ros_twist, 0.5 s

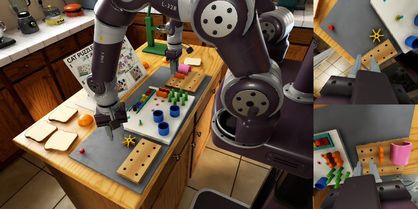R 454 -286 103, 0 1 -100, 4 -100 -1, 22. L 430 234 129, 0 0 -100, -77 -64 0, 27. Base. Camera 56 564 640, 41 -66 -63, -87 -48 -6

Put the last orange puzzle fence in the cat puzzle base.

right_twist: {linear: {x: -0.006, y: -0.100, z: -0.017}, angular: {x: 0.00, y: 0.00, z: 0.00}}
right_gripper: {position: 0.022}
left_twist: {linear: {x: 0.000, y: -0.001, z: 0.000}, angular: {x: 0.00, y: 0.00, z: 0.00}}
left_gripper: {position: 0.027}
cmd_vel: {linear: {x: 0.000, y: 0.000}, angular: {z: 0.000}}
